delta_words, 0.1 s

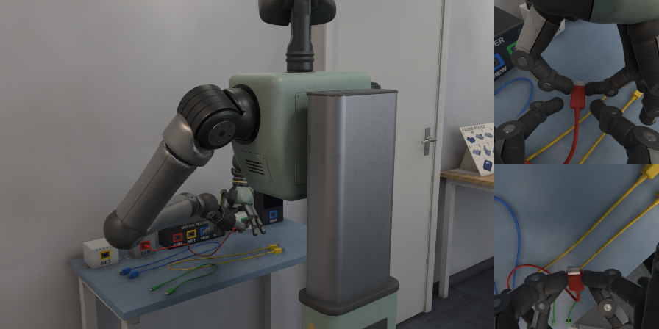R -42 554 1641, -10 97 -24, 92 0 -40, 12, tips 0 -18 129, 23 89 140, 0 12 130, -23 78 145. L -55 547 1618, 31 57 76, 93 -1 -37, 28, tips 0 24 145, 23 -102 129, 0 -22 147, -23 -98 133. Base. Camera 1423, 0 20 98, 100 1 0

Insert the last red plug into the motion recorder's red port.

R right 0 close 12t500505498i500500500m500494497r500500500 L right 1 down 3 away 2 tipaway 0 close 9t500495500m500505500r500496496 B500500500
